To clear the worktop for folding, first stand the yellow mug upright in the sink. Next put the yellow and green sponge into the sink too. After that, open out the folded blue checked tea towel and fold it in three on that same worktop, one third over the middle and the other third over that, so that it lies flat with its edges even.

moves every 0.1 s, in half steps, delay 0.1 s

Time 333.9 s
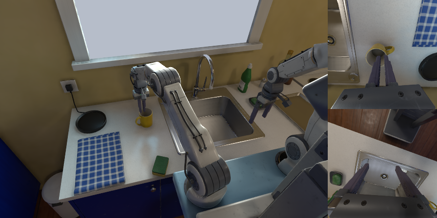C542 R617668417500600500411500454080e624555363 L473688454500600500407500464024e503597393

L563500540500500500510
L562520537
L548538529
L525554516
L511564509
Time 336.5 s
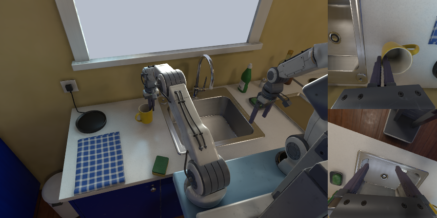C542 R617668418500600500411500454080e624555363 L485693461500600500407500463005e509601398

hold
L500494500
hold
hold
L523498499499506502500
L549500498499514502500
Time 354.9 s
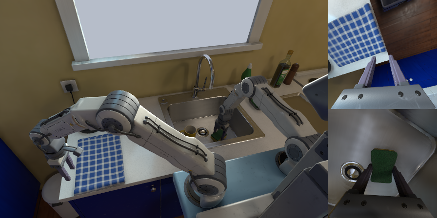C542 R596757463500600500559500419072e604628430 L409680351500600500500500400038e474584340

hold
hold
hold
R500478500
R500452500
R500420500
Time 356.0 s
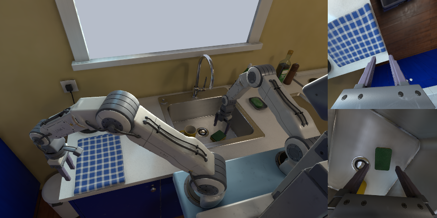C542 R595735463500600500559500419079e606609426 L409680351500600500500500400038e474584340

R484378496500502500500
R467388493500506500495
R449412489500520500500
R433440488498532499495 L501500503
R417464485498540499500 L505504519
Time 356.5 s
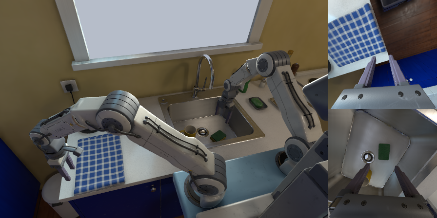C542 R591710462500600501555501417074e605590416 L409680351500600500500500400038e474584340

R403478484500544500495 L511510541500496500500
R397484483500544500500 L519516568500494500500
R395488482500544500495 L526522588500492500500
R393488481500544500500 L531524604500490500500
R394488480499546502495 L534526611500488500497
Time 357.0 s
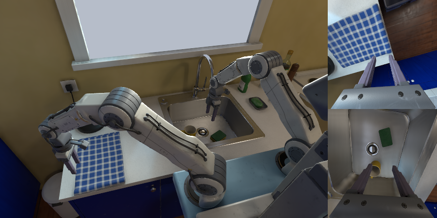C542 R570704459501600500526500403060e595590411 L412683362500600500503500400038e475584345

R394488480499546502500 L534526615500488500500
R393488481499544502495 L534526615500490500500
R393488481500544500500 L534526615500490500500
R393488481500544500495 L535526614502490501500
R393488481502546501500 L535526614502488501500
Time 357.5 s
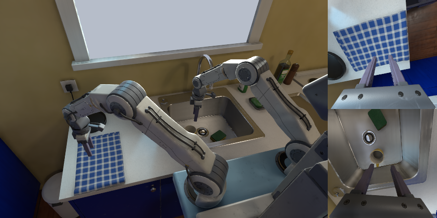C542 R547701455500600500492500400050e583595407 L419688387500600499511499401035e476588358

R393488481502546501495 L534526615502488501500
R396488481500544500500 L534526615501488498500
R402490482499540502500 L534526615501490498497
R419492484499534502500 L532528614500490500500
R440494489499526502500 L532532610502490501500
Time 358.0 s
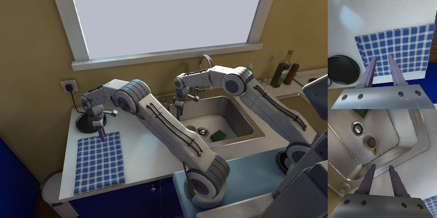C542 R523698451501600500459500409040e571605404 L427694412500600500520500402033e479597372

R464496494500516500500 L528548594502490501500
L522564572
L513570542500496500500
L507560520
L502538505
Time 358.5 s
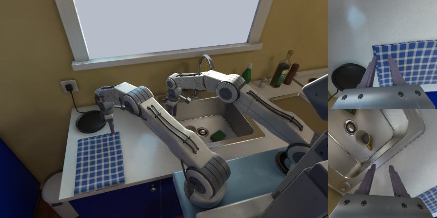C542 R515698449500600500448500414040e567610403 L432705431500600500526500403032e480612384

hold
hold
hold
R479498500503496506500 L507514504506498501500
R456498501505492512500 L514530508510496503500
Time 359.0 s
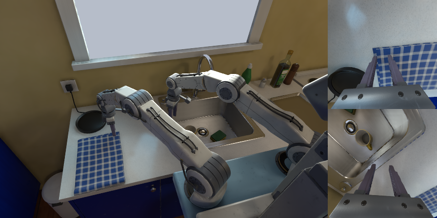C542 R515698449500600500449500414040e567610403 L433710432500600500526500403032e480616385

R427498500510486519500 L515540506
R410500500512484523500 L511536504504500500500
R414500498512484520500 L522524494503508499500
R430498497509488517500 L538512485502518501500
R459500500 L562504475500528500500
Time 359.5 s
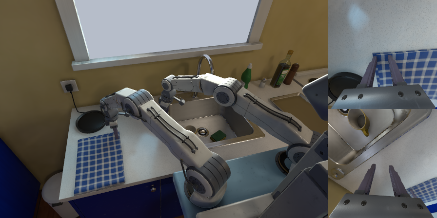C542 R501697449487599506457500410040e564614401 L435717433499600504526505404032e480615385

L580504467500538500500
R496500500501500503500 L591504461498542499500
L599504459498546499500
L601504458499546497500
L606504459501546498500
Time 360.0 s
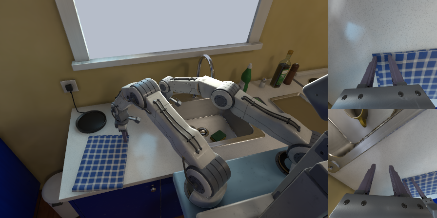C542 R496697449483598508459500409040e563616400 L451717426499600505500505400032e487602384

L606504459501544498500
L605504460500544500500
L590504466498538499500
L570504473498530499500
L542504482
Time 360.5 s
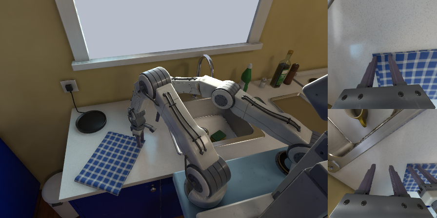C542 R496697449483598508459500409040e563616400 L473717418500600505467505406032e496591384

L521504491499508497500
hold
hold
hold
L501498498496500500500
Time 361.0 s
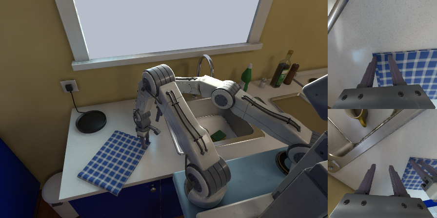C542 R496697449483598508459500409040e563616400 L478717416501600504460504409032e498589384

L501496498492500502500
L498502499
L497510501496500503491
L498510499
L502508501500500500492
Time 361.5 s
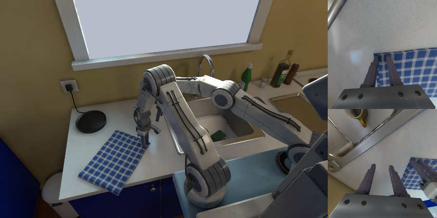C542 R496697449483598508459500409040e563616400 L478717416500600500460500408024e498590385

L500508500
L500506500500500500492
hold
hold
hold
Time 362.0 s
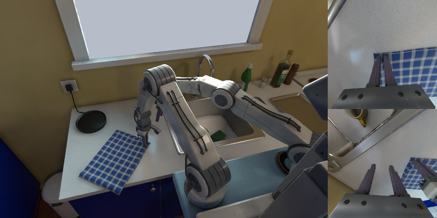C542 R496697449483598508459500409040e563616400 L478717416500600500460500408008e498590385

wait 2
L498486499
R497500498 L495464497
R489504482 L480446491501510498495
R478510465 L463440484500522500493
R469516448 L443450475500534500500
R468516447 L440464476500534500500
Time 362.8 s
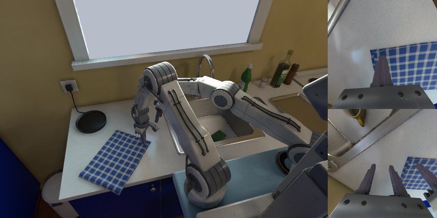C542 R494698446483598508459500409040e562616399 L475710414500600501455501411000e499585381

R479510463 L460480482500524500500
hold
hold
L500500500
L500500500500500500510
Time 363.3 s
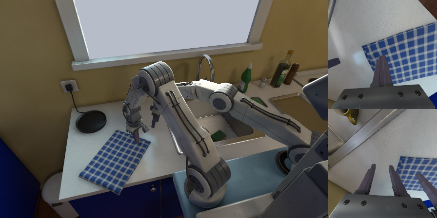C542 R490700440483598508459500409040e559616395 L467705411500600500441500419000e496583377

R508496511 L507504504500496500500
R518494529 L516510509500490500515
R527490545 L530518517500480500500
R530488549500498500500 L542524524500474500508
R524490539 L544524525500472500500
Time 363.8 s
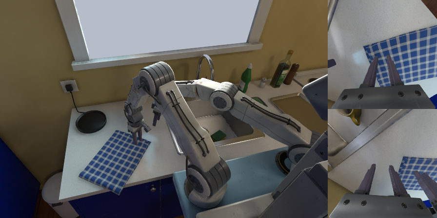C542 R492699444482598508459500409040e561616398 L470706412500600500446500416025e497584378

L538522522500476500500
R504498509 L526514515500482500500
R501500503
hold
hold
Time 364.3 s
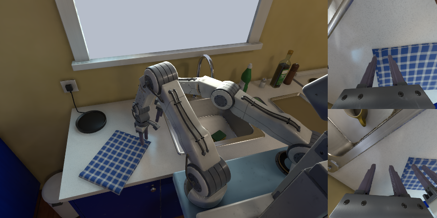C542 R495698449482598508460500408040e563617400 L477711417500600500460500408033e500586382

hold
L504518505500496500500
L508536509498494499500
L508544509498494499500
L506538506500496500492
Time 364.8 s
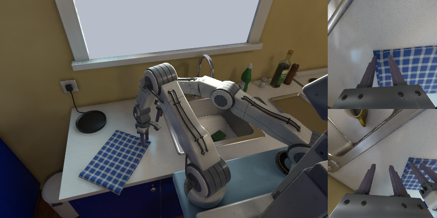C542 R495698449482598508460500408040e563616400 L478714418500600500462500407033e499588384

L503522502
L503510499500500500490
L503508499500500500490
L501508498500500500490
L501508498
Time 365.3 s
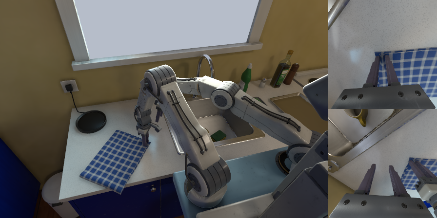C542 R495698449482598508460500408040e563616400 L478717418500600500463500407010e499591386

L501508498500500500495
L501508498500500500495
L500508500
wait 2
L498486499
R497500496 L495466497500502500500
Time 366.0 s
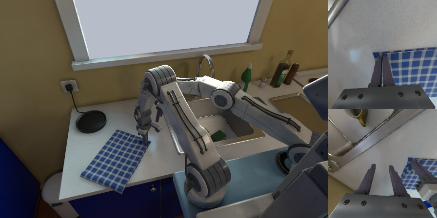C542 R496698449482598508460500408040e563617400 L478717418500600500464500407003e499591386

R489504482 L481448489500512500500
R478508465 L463440479500522500500
R468514450500498500500 L442448472501532498500
R462518442 L432458466501540498500
R460518436500496500500 L425466462500544500500
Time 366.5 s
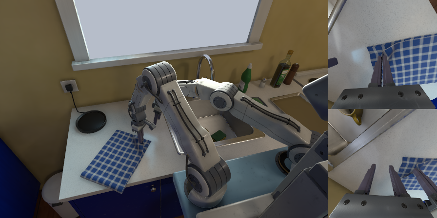C542 R491700442482598508461500408040e561616398 L471707414500600500451500413003e498585380

R459520434 L423470461500544500500
R459518434 L423470461500544500500
R459518434500498500500 L423468461500544500500
R458518435 L425470462499544502500
R463520440500496500500 L428472464499542502500
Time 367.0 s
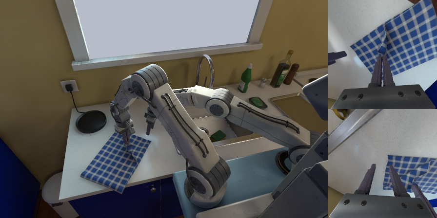C542 R482704428483598507462500407040e556619390 L454700406501600500425501434003e491583372

R471522454 L441476471499534502500
R481524469 L455482477500526500500
R487526481 L476490486500516500500
R492524486
R496516491
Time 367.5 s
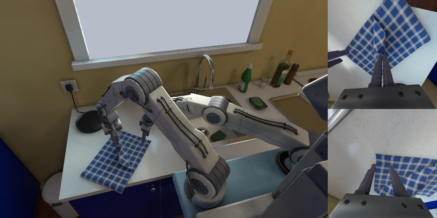C542 R477709420483598507464500407040e552624386 L444696401500600500413500452003e487583367

R497506496
hold
L500500500
hold
R502504501
R510518503497502501500
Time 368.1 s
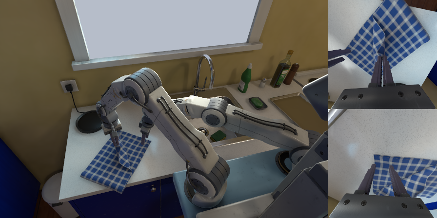C542 R477710419482598507464500407040e551625385 L443696401500600500412500452003e487583367

R516532504497504501500
R516540504497504501500
R511536501499504502489
R507524499
R504512500500500500490
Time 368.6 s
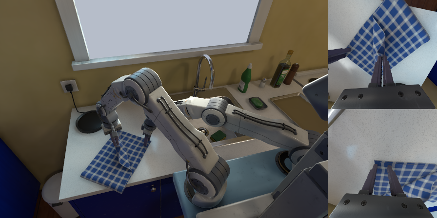C542 R479717419482598506462499408029e552626386 L443696401500600500412500452003e487583367

R503506499
R501506498498500499490
hold
R503506499500500500495
R503506499501500498495
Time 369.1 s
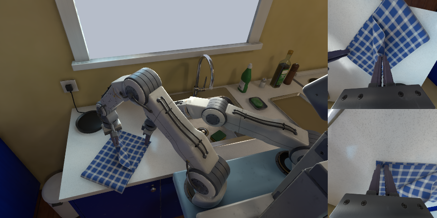C542 R479717419481598506461498408003e552626386 L443696401500600500412500452003e487583367

hold
R501506498
hold
hold
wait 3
R507486499500488496500 L492492498498514499500
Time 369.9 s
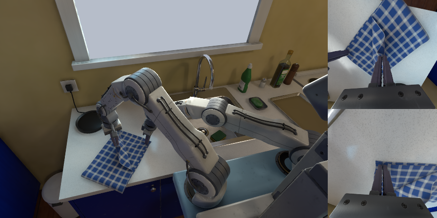C542 R479717420482598506461499408003e552626386 L443696401500600500412500452003e487583367

R513462498502476492500 L484482496499528497500
R519428499503466490500 L473470491499538497500
R524402498501464489500 L467460489501542498500
R529388493502464488500 L463452484500542500500
R533384486501466487500 L462446478500540500500
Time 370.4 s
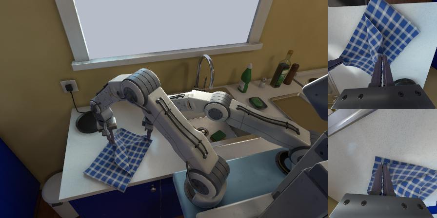C542 R483705419487599505480502402002e553619386 L439690399501600500404501473003e486583365

R536384477501466487500 L461434471500540500500
R539386467499466486500 L462422462500540500500
R541388459498466487500 L465412455500540500500
R542390455498470487500 L468406450501538498500
R543392453497474489500 L469404448501538498500
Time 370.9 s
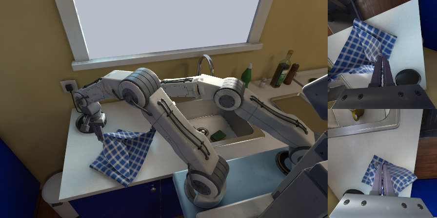C542 R491679413495600502507503400002e558601382 L430674392501600499400501503003e486579359

R542392450497478489500 L470404447501538498500
R542392450496484491500 L473404446500540500500
R542392450496488491500 L473404446500540500500
R544392451497492494500 L475404447500540500500
R542392450498492495500 L475404447500538500500
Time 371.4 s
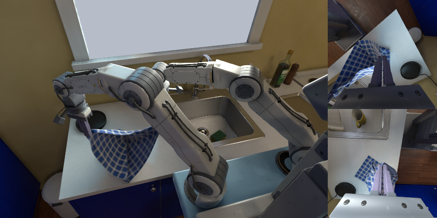C542 R500655402502600500521500402002e566586376 L424653380502600500406502533003e488574351

R539392451 L478402446500540500500
R536390452 L481400448501540503500
R534388452500498500500 L485396450501540503500
R531386453499498502500 L489392450500540504500
R527386456500498504500 L491390451501540507500
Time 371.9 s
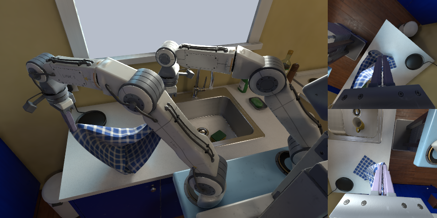C542 R508631391503600500524499403002e575574369 L420631368500600500420500559003e489571345

R524386458501498507500 L495388451501538510500
R522384457503500511500 L499384453500538512500
R521384459504500514500 L502384455501538514500
R519384458505500516500 L502384455499538518500
R518384460503500520500 L503384454499536522500
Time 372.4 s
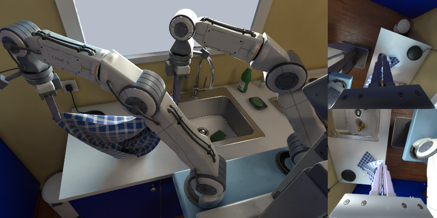C542 R513605382495600502524503403002e582568363 L419605358492600502441494580003e490569341

R518384460502498524500 L504384456498534529500
R517386461503498527500 L504386456496530532500
R517388461504498530500 L505388459496526535500
R515390460505498532500 L503390458496522536500
R514392462504498534500 L502392460496518539500
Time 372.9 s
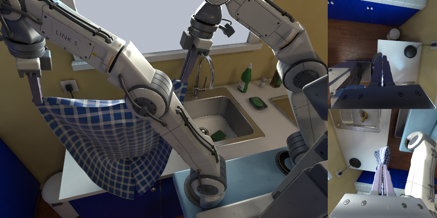C542 R517580373476597505524511404002e588563359 L419580348470595504464485592003e494566336

R516396463504498534500 L502396460496512539500
R515412469504498530500 L503410467496508535500
R511432476502498524500 L501432473498504529500
R505460487 L502458485
L501482494500500509500
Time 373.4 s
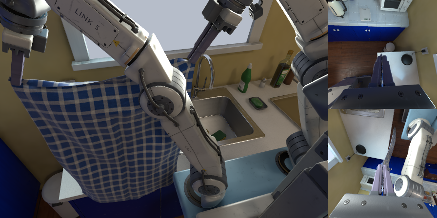C542 R520561366455589507522519404002e595560356 L420561341447585505476479595003e502562332

R498496499499500502500
hold
R503498499 L500498500
hold
hold
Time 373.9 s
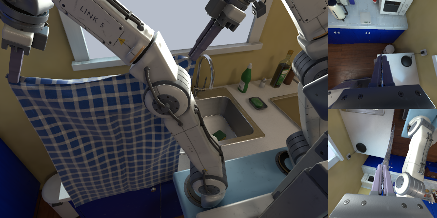C542 R520559366453588506522518404002e596560355 L420559340445583505477479595003e504561332

hold
hold
hold
R500522500500500491500 L500522500499500490500
R500548500498498483500 L501548498497500480500
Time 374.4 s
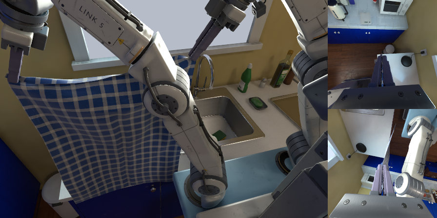C542 R520559366453588506522518404002e596560355 L420559340445583505476479595003e504561332

R499578497496498470500 L499578497497500469500
R501598498495496465500 L501598498497498461500
R501612503495496460500 L501612503496498459500
R497612514495496460500 L497612514498498460500
R492584543498500471500 L492584543500502472500
